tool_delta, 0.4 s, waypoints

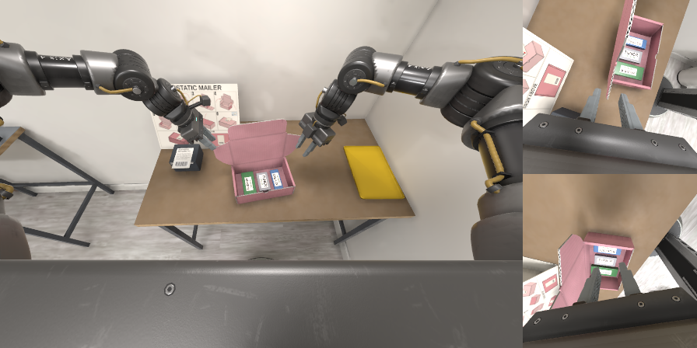R 151 489 421, -29 95 -7, 52 9 -85, 33. L -179 470 438, 41 91 8, 19 0 -98, 33. Base. Head 0 57. Camera 699, 0 84 54, 100 0 0

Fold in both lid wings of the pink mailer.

R531457474504487541501 L500500500 B500500500
